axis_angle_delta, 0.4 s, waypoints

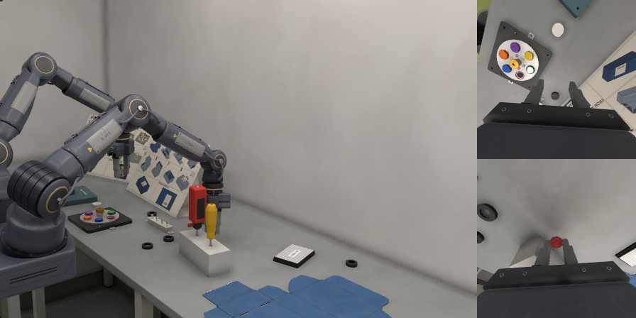R 590 -221 59, -12 -16 -98, 82 -58 0, 24. L 531 250 152, 0 0 -100, 89 46 0, 51. Base. Camera -340 -1339 651, 66 71 -24, 74 -67 4

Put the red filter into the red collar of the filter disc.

right position: -0.5 5.5 2.0; rotation: -0.01 0.00 1.00 25.9; gripper: 1.8
left position: 0.0 0.0 0.0
base: 0.0 0.0 0.0
